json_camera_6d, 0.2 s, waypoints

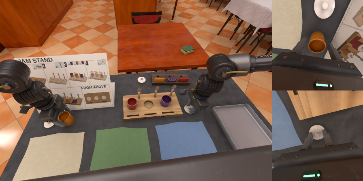R 305 97 634, 0 61 79, -10 -79 60, 34. L -362 132 569, 5 60 80, -10 -79 60, 74. Base. Head -7 53. Camera 586, 0 -61 -80
{"right": {"position": [0.305, 0.097, 0.634], "rotation": [-0.995, 0.075, -0.060, -0.096, -0.790, 0.605], "gripper": 0.034}, "left": {"position": [-0.362, 0.132, 0.569], "rotation": [-0.994, 0.109, -0.015, -0.096, -0.792, 0.603], "gripper": 0.074}, "base": [0.000, 0.000, 0.000], "head": [-0.121, 0.919]}

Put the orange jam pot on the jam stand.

{"right": {"position": [0.305, 0.097, 0.634], "rotation": [-0.995, 0.074, -0.060, -0.095, -0.791, 0.604], "gripper": 0.034}, "left": {"position": [-0.362, 0.132, 0.569], "rotation": [-0.994, 0.109, -0.015, -0.096, -0.792, 0.603], "gripper": 0.069}, "base": [0.000, 0.000, 0.000], "head": [-0.122, 0.919]}
